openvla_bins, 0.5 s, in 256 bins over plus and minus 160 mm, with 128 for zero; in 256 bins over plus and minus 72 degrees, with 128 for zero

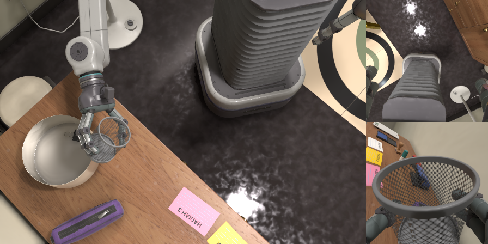R -186 57 921, 25 97 -4, -72 16 -68, 66, tips 0 -42 145, 12 41 147, -12 42 147. L 349 -182 760, 1 26 96, -98 19 -4, 126, tips 0 75 145, 12 -74 147, -12 -74 147. Camera 1080, -1 -27 -96

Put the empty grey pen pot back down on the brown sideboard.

183 144 198 153 180 120 104 128 128 128 128 128 128 128 128 128 128 128 128 128 128 128 255 128 128 128 128 128 128 128 128 128
